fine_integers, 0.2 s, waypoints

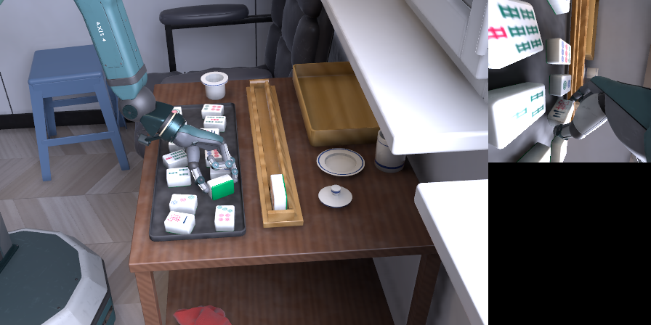R 675 -50 35, 44 -53 -72, 77 64 0, 34, tips 15 13 124, 15 79 126, 6 44 67. Camera 930 -972 779, -17 79 -59, 98 19 -3
67537,-4972,3480,10280,21923,-4118,3390,1459,1251,12447,1485,7909,12566,616,4374,6689

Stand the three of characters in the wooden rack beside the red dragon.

67537,-4982,3616,10301,21924,-4125,4106,1465,892,12448,1484,8514,12567,616,4374,6989
